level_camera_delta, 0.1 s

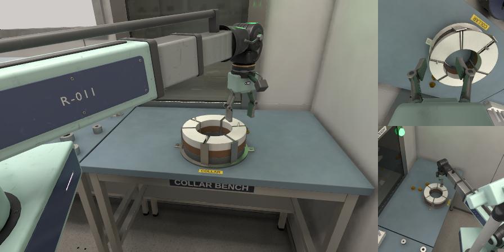R 149 283 627, 0 100 0, -94 0 -34, 66. Base. Camera 1174, -2 45 89, 100 4 0

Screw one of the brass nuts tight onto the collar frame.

R508500521500430500500 B500500500
